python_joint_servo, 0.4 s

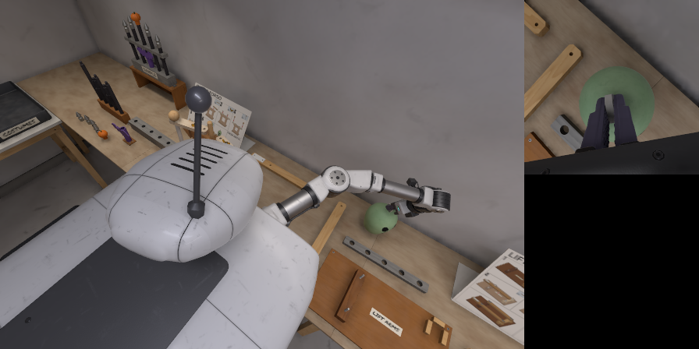R joints 15 100 106 54 94 97 -122, 805 -359 194, 25 36 -90, 82 -57 0, 8. Torso joints 675. Base. Camera 54 -181 1050, 51 33 -79, 59 -81 5
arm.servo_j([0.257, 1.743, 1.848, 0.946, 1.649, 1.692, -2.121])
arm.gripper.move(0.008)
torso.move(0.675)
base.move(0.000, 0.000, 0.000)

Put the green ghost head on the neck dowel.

arm.servo_j([0.253, 1.787, 1.829, 0.948, 1.632, 1.724, -2.097])
arm.gripper.move(0.000)
